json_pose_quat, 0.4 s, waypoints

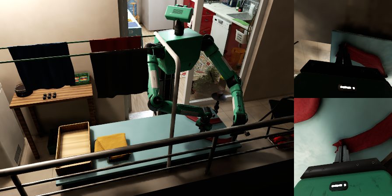R 540 -20 814, 0 -1 -100, 91 41 0, 3. L 682 158 814, -1 0 -100, -17 -99 0, 4. Base. Camera 1483 -902 2013, -75 33 -58, 40 91 1
{"right": {"position": [0.540, -0.020, 0.814], "rotation": [0.001, 0.544, 0.839, -0.003], "gripper": 0.003}, "left": {"position": [0.682, 0.158, 0.814], "rotation": [0.002, -0.997, 0.083, 0.003], "gripper": 0.004}, "base": [0.000, 0.000, 0.000]}

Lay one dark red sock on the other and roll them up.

{"right": {"position": [0.520, -0.017, 0.863], "rotation": [0.000, 0.545, 0.839, -0.010]}, "left": {"position": [0.662, 0.162, 0.864], "rotation": [0.002, -0.997, 0.083, 0.004], "gripper": 0.003}}
